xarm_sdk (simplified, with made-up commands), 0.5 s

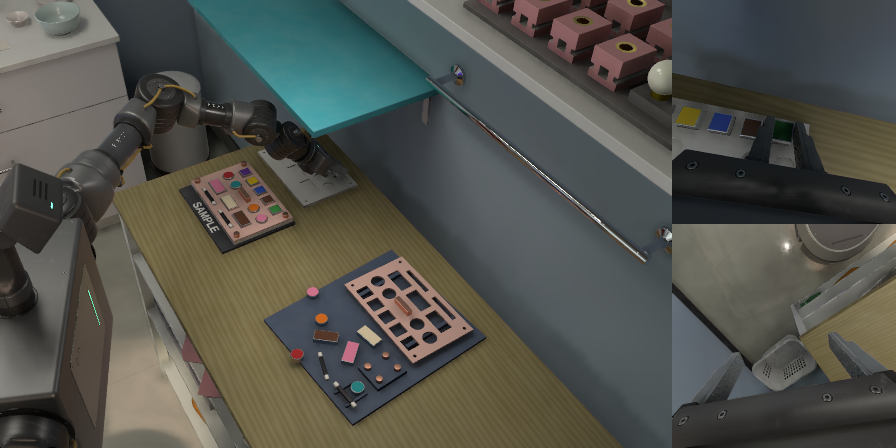R 417 -451 257, 0 0 -100, 0 100 0, 110. L 644 675 49, 68 27 -68, 38 -93 0, 25. Base. Camera 421 -803 1289, 10 71 -69, 99 -14 0
right.set_servo_cartesian([416.7, -451.0, 256.8, 180.0, 0.0, 180.0])
right.set_gripper_position(850)
left.set_servo_cartesian([643.5, 674.7, 49.1, 179.7, -46.8, 22.5])
left.set_gripper_position(191)
base.move(0.0, 0.0, 0.0)

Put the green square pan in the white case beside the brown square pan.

right.set_servo_cartesian([416.5, -451.0, 256.9, 180.0, 0.0, 180.0])
left.set_servo_cartesian([644.8, 675.2, 44.8, 179.7, -46.8, 23.2])
left.set_gripper_position(145)
